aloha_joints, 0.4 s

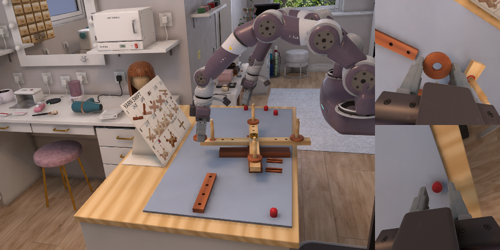R joints 38 53 22 72 19 20 -45, 484 -485 63, 25 -5 -97, -18 -98 1, 37. L joints -6 44 21 69 -5 39 26, 578 148 154, 13 4 -99, 29 -96 0, 50. Torso joints 785. Base. Camera 269 1273 703, 28 -88 -40, -96 -27 -8
[-0.102, 0.768, 0.360, 1.211, -0.092, 0.674, 0.459, 0.53, 0.659, 0.923, 0.392, 1.260, 0.327, 0.353, -0.778, 0.40, 0.785, 0.000, 0.000, 0.000]

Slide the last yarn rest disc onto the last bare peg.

[-0.262, 0.679, 0.324, 1.238, -0.075, 0.773, 0.400, 0.42, 0.658, 0.923, 0.392, 1.261, 0.327, 0.352, -0.778, 0.40, 0.785, 0.000, 0.000, 0.001]
